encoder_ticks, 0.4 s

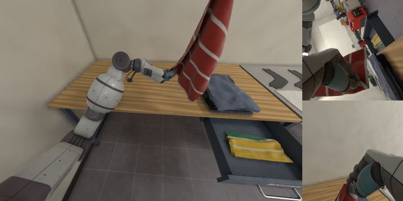R joints 8 135 62 121 74 -82 115, 672 -172 1399, 56 13 -82, 69 -62 38, 0, tips 19 44 154, 31 61 154, 6 64 156. L joints 70 21 -23 107 98 -69 -123, 729 -58 1053, 62 -76 -19, 78 63 1, 0, tips 21 -51 154, 35 -63 155, 5 -63 155. Torso joints 376. Base. Head 5 45. Camera 235 7 1328, 70 6 -71, 9 -100 0
2138,3578,2753,3423,2894,1114,3354,0,19,44,154,31,61,154,6,64,156,2846,2289,1788,3266,3162,1264,652,0,21,-51,154,35,-63,155,5,-63,155,376,0,0,2048,2105,2560

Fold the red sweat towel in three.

2136,3569,2753,3430,2897,1123,3348,0,25,78,140,28,41,145,7,51,149,2853,2301,1792,3267,3178,1244,664,0,25,-84,140,29,-44,146,6,-54,150,376,0,0,2048,2105,2560
